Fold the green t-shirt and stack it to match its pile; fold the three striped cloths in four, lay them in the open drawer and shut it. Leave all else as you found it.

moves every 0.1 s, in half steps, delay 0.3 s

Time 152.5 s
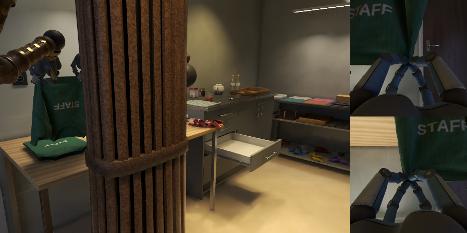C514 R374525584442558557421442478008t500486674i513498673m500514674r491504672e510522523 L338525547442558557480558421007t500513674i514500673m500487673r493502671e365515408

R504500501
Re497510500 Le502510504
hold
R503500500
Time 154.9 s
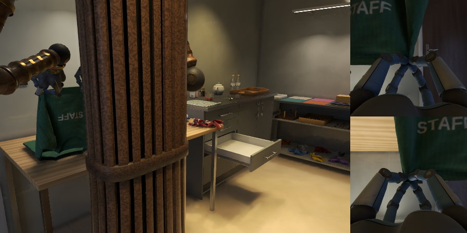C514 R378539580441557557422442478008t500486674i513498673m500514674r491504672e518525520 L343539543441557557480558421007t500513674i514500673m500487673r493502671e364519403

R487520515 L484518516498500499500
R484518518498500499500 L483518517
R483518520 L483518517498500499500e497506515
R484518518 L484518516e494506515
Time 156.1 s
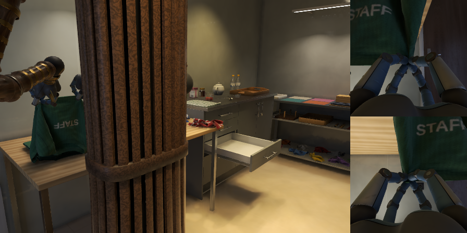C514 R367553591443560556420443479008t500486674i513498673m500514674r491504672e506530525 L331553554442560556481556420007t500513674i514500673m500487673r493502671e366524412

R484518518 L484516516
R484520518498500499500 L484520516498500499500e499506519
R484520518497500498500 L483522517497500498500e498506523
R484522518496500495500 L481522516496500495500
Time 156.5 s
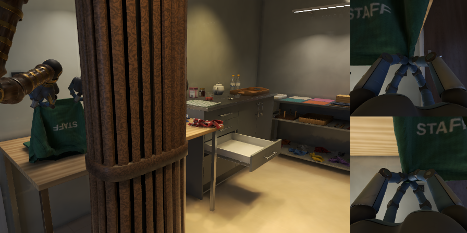C514 R363557595443561555420444479008t500486674i513498673m500514674r491504672e501531527 L327557558443561555482556419007t500513674i514500673m500487673r493502671e367526416

R484522518496500495500 L483522517496500495500
R484522518497500498500 L483522517497500498500
R486522520497500498500 L484522516497500498500
R486520520495500497500 L484520516497500498500
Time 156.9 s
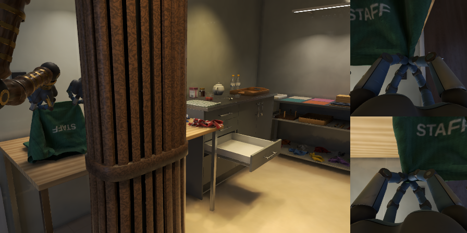C514 R358561599445563554419445480008t500486674i513498673m500514674r491504672e496532529 L323561562445564554483554418007t500513674i514500673m500487673r493502671e368527421

R484522518495500497500 L483522517495500497500
R483522520498500496500 L483522517
R484524518498500496500 L481522516497500498500
R484522518497500498500 L482522514496500495500
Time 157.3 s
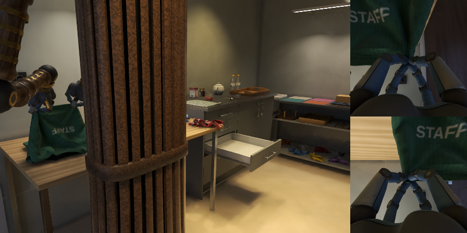C514 R354566603446566552417447482008t500486674i513498673m500514674r491504672e490534532 L319566566446566552484553416007t500513674i514500673m500487673r493502671e370529427

R484520518495500497500 L482522514496500495500
R484520518495500497500 L483522517497500498500
R484522518498500496500 L481520516497500498500
R483522520498500496500 L482522514497500498500
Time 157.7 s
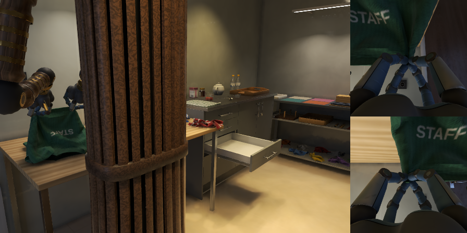C514 R350571607448569550416449483008t500486674i513498673m500514674r491504672e484534535 L314571570448570550486551415007t500513674i514500673m500487673r493502671e372531433

R483522520495500497500 L483522517497500498500
R484522518495500497500 L481522516495500497500
R484522518498500496500 L481520516495500497500
R484522518496500495500 L484522516498498496500
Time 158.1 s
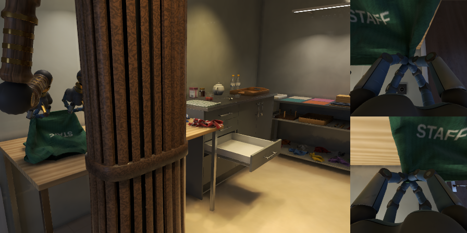C514 R346576611450572549414451484008t500486674i513498673m500514674r491504672e477535538 L310576574450572548487549414007t500513674i514500673m500487673r493502671e375533440

R486522517495502497500 L485522514496498495500
R486522517495502497500 L482522514495500497500
R487522518495500494500 L484522516495500497500
R487522518495500494500 L485522514495500497500
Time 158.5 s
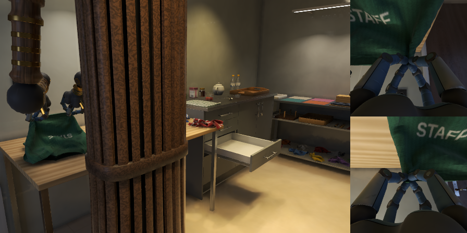C514 R342582615452575546413453486008t500486674i513498673m500514674r491504672e471535541 L306582578453575546489547412007t500513674i514500673m500487673r493502671e379534449

R486524517495500497500 L484522513495500497500
R486524517495500497500 L482522514495500497500
R486524517495500494500 L484522516495500497500
R486522517496500495500 L485522514495498497500
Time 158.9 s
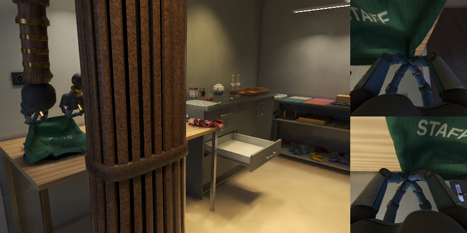C514 R338587619455578543411456488008t500486674i513498673m500514674r491504672e464534545 L302587582456578543490544411007t500513674i514500673m500487673r493502671e384534460

R486522517496500495500 L485520514496498495500e523490568
R486522517495500494500 L482520514496500495500e520488568
R486522517493500495500 L485522514493500495500
R486522517495500497500 L484520513
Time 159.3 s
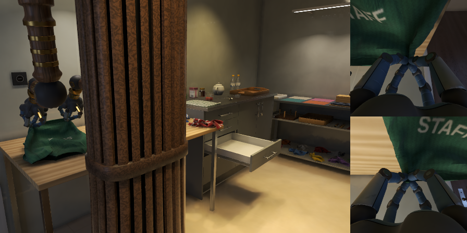C514 R334592623458581541410459489008t500486674i513498673m500514674r491504672e458533548 L299592586458581541491541409007t500513674i514500674m500487673r493502671e388533472

R486522517496500495500 L484520516495500497500
R487524515495500494500 L482520514493500495500
R487520515496500495500 L484518513495500497500
R493512510 L493510507
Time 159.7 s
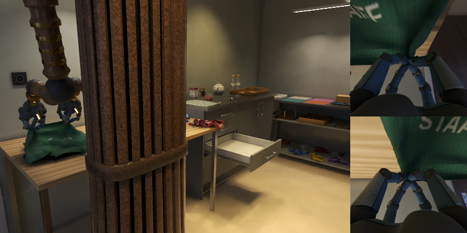C514 R330597627461584537408461491008t500486674i513498673m500514674r491504672e451531553 L295598589461584538493538408007t500513674i514500674m500487673r493502671e391531485

R500504503498500499500
hold
hold
hold
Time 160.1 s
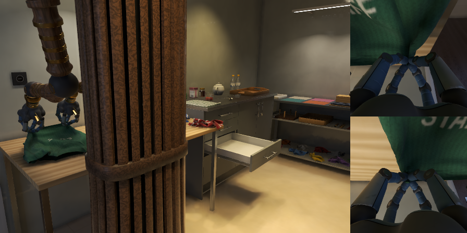C514 R327602630464586535407464492008t500486674i513498673m500513674r491504672e445529556 L291602593464587535494535407007t500513674i514500674m500487673r493502671e390527494

hold
hold
hold
hold
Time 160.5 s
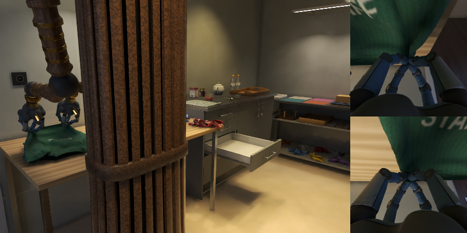C514 R327602630464586535407464492008t500486674i513498673m500513674r491504672e445529556 L292602593464586535494535407007t500513674i514500674m500487673r493502671e390527494

L501498496
hold
hold
hold
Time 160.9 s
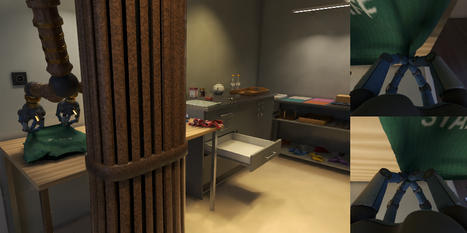C514 R327602630464587535407464492008t500486674i513498673m500513674r491504672e445529556 L292602593464586535494535407007t500513674i514500674m500487673r493502671e390527494

hold
R501500498 L500498497
R498506503 L496504502498498499500
R494512508 L492510504
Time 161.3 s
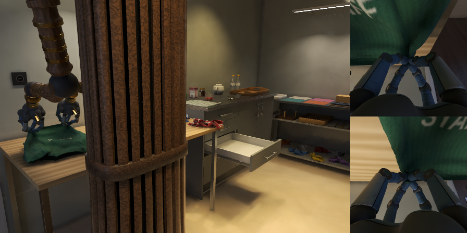C514 R327602630464587535407464492008t500486674i513498673m500513674r491504672e445529556 L292602593464586535494535407007t500513674i514500674m500487673r493502671e390527494

R490514510498502499500 L490512507498500499500
R490514510 L490512507
R493514510498500499500 L490512507
R493512510 L490512507498500499500
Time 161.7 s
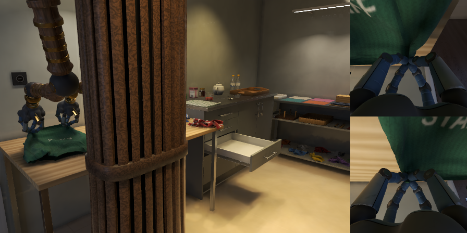C514 R326603631464587535407464492008t500486674i513498673m500513674r491504672e443528557 L291603593465587534495535406007t500513674i514500674m500487673r493502671e390526497

R493512510498500499500 L490510507
R492514511 L490512507
R490514510500500497500 L490512507498500499500
R493514510 L490512507
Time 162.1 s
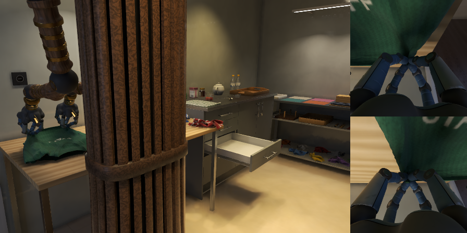C514 R324606633465587534407465492008t500486674i513498673m500513674r491504672e439527560 L288606596465588534495534406007t500513674i514500674m500487673r493502671e387524502

R492512511498500499500 L490512507
R492512511 L490512507498500499500
R493514510498500499500 L490512507
R493514510 L491510509
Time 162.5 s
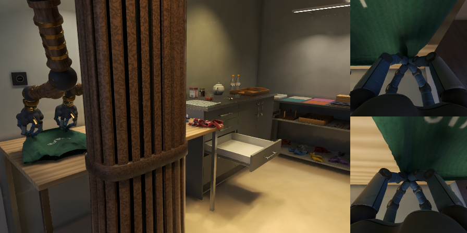C514 R321610635466588533406467493008t500486674i513498673m500513674r491504672e435524563 L286610598467588533495533406007t500513674i514500674m500487673r493502671e384521507

R492512511500500497500 L491512506498498499500
R492512511498500496500 L490510507
R493514510 L491510509498500499500i467500475
R492514511498502499500 L491512506497500498500
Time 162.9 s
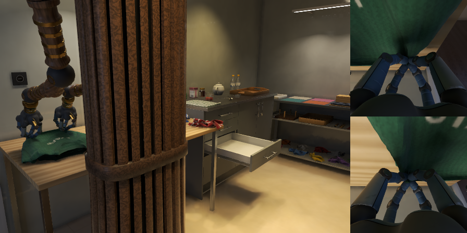C514 R319613638467589532406467493008t500486674i513498673m500513674r491504672e430522566 L283613601468589532495532405007t500513674i514500674m500487673r493502671e381519511

R493512510498502499500 L490512507
R493510510498500499500 L491512506498500499500t500479485
R497508505 L495504504
hold
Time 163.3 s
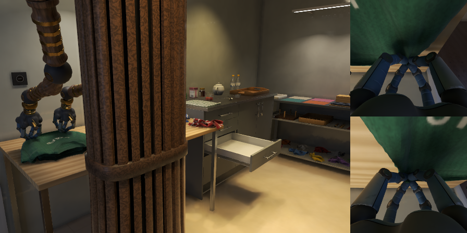C514 R316616640468590531405469494008t500486674i513498673m500513674r491504672e425518569 L281616603469590530496531405007t500513674i514500674m500487674r493502671e376515516

hold
hold
hold
Lm500533474
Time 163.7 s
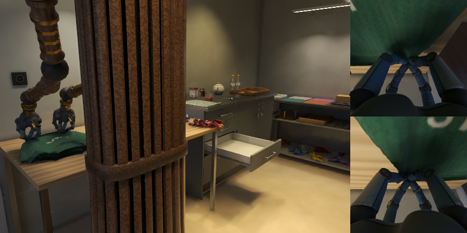C514 R315618642469590530405469494008t500486674i513498673m500513674r491504672e421515571 L279618604470591529496530405007t500513674i514500674m500487674r493502671e372513518

hold
Rt500515490i476502483m500474481r522496484 Lt500485489i474500481m500525481r519498485
Rt500500498i495502496m500494495r502496497 L501498496t500500499i494500495m500506496r499498499
Rt500487504i513502504m500512503r484496505 Lt500513504i512500504m500487504r481497507
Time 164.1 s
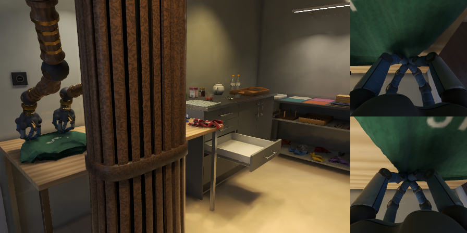C514 R315618641469590530405469494008t500486674i513498673m500513674r491504672e421515571 L279618604469590530496530405007t500513674i514500674m500487674r493502671e372513518

Rt500485505i517503506m500517505r479497507 Lt500516505i516500505m501483505r477497508
Rt500485505i519503506m500519506r478498507 Lt500516505i519501507m500481506r476497509
Rt500492503i511501504m500511504r489499504 Lt500507502i515501504m500490503r489500504
Rt500498501m500503501r497500501 Lt500501500i511501503m500497501r497500501
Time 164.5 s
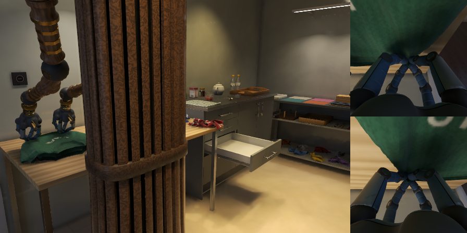C514 R315618642469590530405469494014t500482674i515498674m500515674r488502673e421515571 L279618604469591530496530405012t500517675i514499673m500485674r489502672e372513518

Rt500501500m500499500r501500500 Lm500501500
Rt500502499m500498499 Lr502500499
Li503500501
Rr501500500 Li502500500
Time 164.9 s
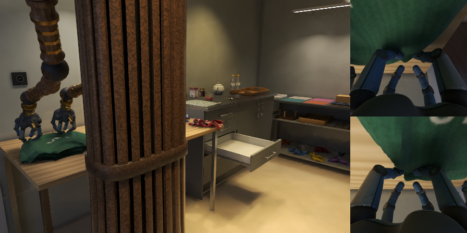C514 R315618642469590530405469494044t500468679i530501679m500532680r468500679e421515571 L279618604469591529496530405042t500531679i532500679m500469679r468500680e372513518

Li501500500
Ri501499500 Li500501500
Li499500500
R504496498 Li499500500
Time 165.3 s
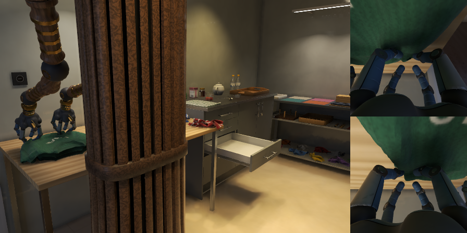C514 R315618642469590530405469494040t500470679i531501679m500530679r469500679e421515571 L279618604469591529496530405040t500530679i534500680m500470679r470500679e372513518

L502496497i499500500
Ri501499501 Li499500500
R502498497 Li498500500
hold
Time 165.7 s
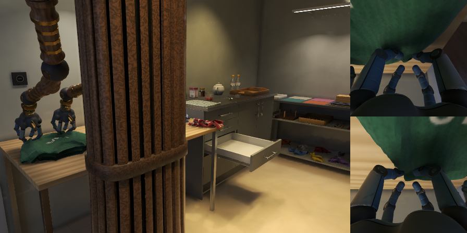C514 R315618642469590530405469494040t500470679i530500679m500530679r470500679e422515571 L279618604469591529496530405040t500530679i533500679m500470679r470500679e372513518

hold
R502484497500500497500i500500501 L502484497498500499500
R504472498498500496500i500501500 L502472497497500498500
R504468498495500497500 L504468498497500498500e501488516
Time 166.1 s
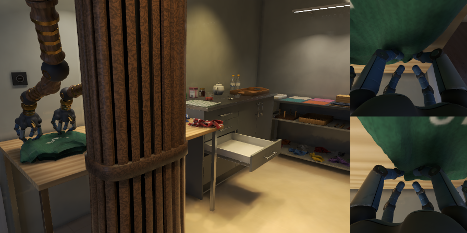C514 R315618641469590530405469494040t500470679i530500679m500530679r470500679e422516571 L279618604469591529496530405040t500530679i530500679m500470679r470500679e372513518

R502468497495500497500i499500499 L504468498498500496500e500488517
R501468498497500498500 L504468498496500495500
R505468496498500496500 L503468495495500497500
R518462486496500495500 L516464482495500497500
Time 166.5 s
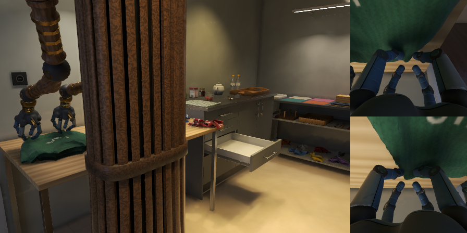C514 R316613641471592528404471495040t500470679i530500679m500530679r470500679e422516571 L280613604471591528497528404040t500530679i530500679m500470679r470500679e374513518

R531458470495500494500 L529458466495500494500
R541456463495500494500 L536456459495500494500
R541454463495500494500 L537456458493500495500
R540458465493500493500 L536458459493500493500
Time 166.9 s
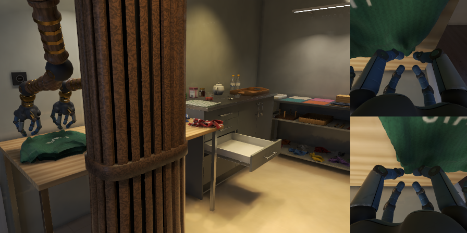C514 R317607641473593526404474495040t500470679i530500679m500530679r470500679e425518570 L280607603473593526497526403040t500530679i530500679m500470679r470500679e377513518

R539460466493500493500 L535458461493500493500e521506491
R538460468493500493500 L533460460493500493500e521506491
R539458466493500493500 L535458461493500493500
R540458465493500493500 L536458459491500491500
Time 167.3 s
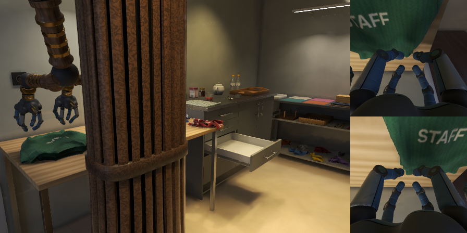C514 R326596632478595521402478496040t500470679i530500679m500530679r470500679e433523565 L289596594478595521498521402040t500530679i530500679m500470679r470500679e385519512

R540458465493500493500 L536458459493500493500
R545468461493500493500 L537470455495498494500
R547478458495500494500 L542480451495500494500
R548484456496500495500 L543484450495500494500e514518463
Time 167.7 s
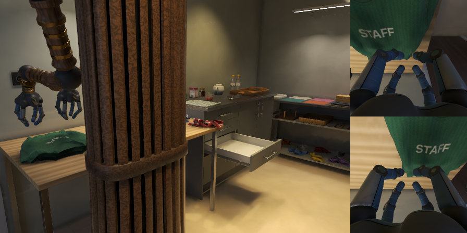C514 R335587625482597517402483497040t500470679i530500679m500530679r470500679e438526561 L297587585483597516499517401040t500530679i530500679m500470679r470500679e390521507

R547484458495500497500 L543484450495500497500e512516462
R549484459495500497500 L544484452495500497500
R549484459496500495500 L544484452495500494500
R547484458496500495500 L543484450495500494500
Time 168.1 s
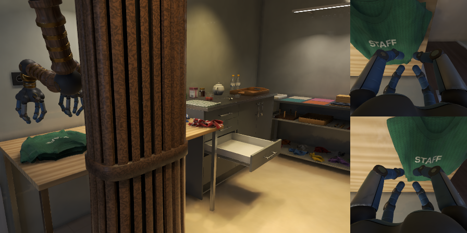C514 R345582616486598513401487497040t500470679i530500679m500530679r470500679e445529556 L306582575486598513500513401040t500530679i530500679m500470679r470500679e394526497

R547484458496502495500 L543484450496500495500
R548484456495502494500 L543484450496500495500
R548484456495500494500 L543484450495500494500
R547484458 L542486451495500494500
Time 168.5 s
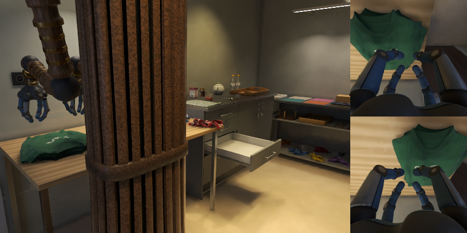C514 R356578606489599510401489498040t500470679i530500679m500530679r470500679e454532551 L316578565489599510501510401040t500530679i530500679m500470679r470500679e394531484

R542484461495500497500 L540486455496500495500
R527490475 L525492469
L509498487498500496500
hold
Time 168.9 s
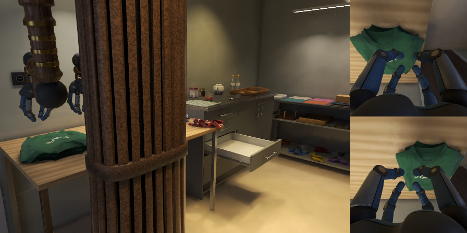C514 R365575598492599508400492499040t500470679i530500679m500530679r470500679e462534546 L324574556491599507501508400040t500530679i530500679m500470679r470500679e388534467

hold
hold
hold
R507526505 L487526494
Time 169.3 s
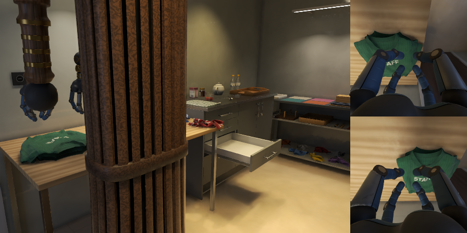C514 R370573594493600506400493499040t500470679i530500679m500530679r470500679e464534545 L328573551493600506501506400040t500530679i530500679m500470679r470500679e384534461

R508554516500500497500i499500500r501500499 L473556493498500499500i499500500m500501500
R507566522498500496500t500503499i495500498m500495498r506500498 L469566492498500496500t500499500r501500500
R505564523497500498500t500501500i499500500m500499500r501500500 L469564495498500496500
R509564521497500498500t500502499i496500498m500496498r504500498 L467562494498500499500
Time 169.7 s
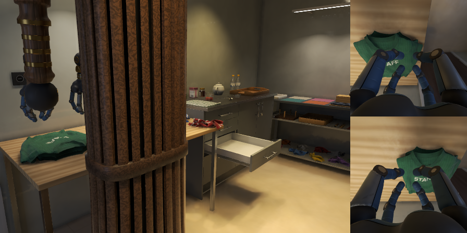C514 R370575595493600506400493499040t500470679i530500679m500530679r470500679e465534545 L327575550493600505501506400040t500530679i530500679m500470679r470500679e384534461

R509562521t500499501i501500501m500502501r499500501 L470562494498500499500i499500500m500501500e518498533
R509562519498500499500t500500501m500501501r498500501 L470562491498500499500e522496542
R507562517498500499500r498500501 L471562492498500499500e520494548
R508562520498500499500 L470562491497500500500e513492551
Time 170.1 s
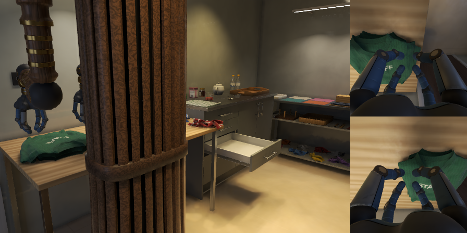C514 R372591600496600503400496499036t500472678i527500678m500528678r473500678e464534546 L320590549497600503501503400038t500529679i529500679m500471679r471500679e386534466

R507562522498500499500 L469562492497500500500i499500500m500501500
R507562522498500499500m500499500 L469562495497500500500t500497499i495500498m500505498r505500498
R507558517500500497500 L470558494497500500500t500499500i499500500m500501500r501500500
R506540509 L482542494
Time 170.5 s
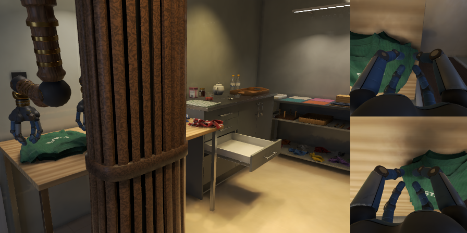C514 R373605604498600501400498499038t500472679i528500679m500529679r472500679e463534547 L313605547499600502501502400037t500529679i529500679m500472679r471500679e390533476

R502522501 L495526497
R501516498 L502518497
R502516497 L502518497i501500500m500499500
R501516498 L501520498
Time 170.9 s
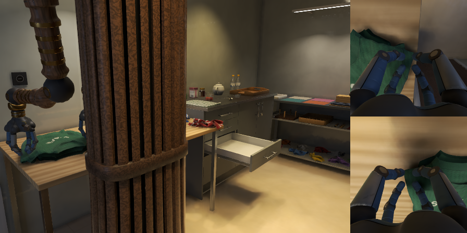C514 R374618609500600500400500499037t500472679i528500679m500528679r472500679e460533550 L306618547500600500501500400034t500527678i526500679m500474679r473500678e389531485

R501516498 L501520498
R500516500 L501518498
R501518498 L503518500
R502518497 L503518500
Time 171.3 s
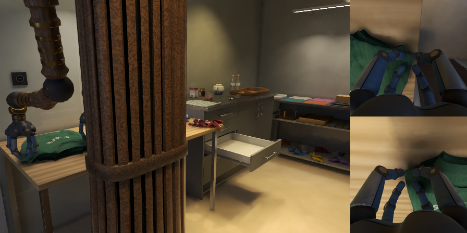C514 R374622608500600501400500499037t500472679i528500679m500528679r472500679e460533550 L307623546499600500501500400035t500528679i527500679m500473679r472500679e389530485

R502516497 L501518498e498494520
R501510498 L501510498
Rm501501501
L500502497500500500500
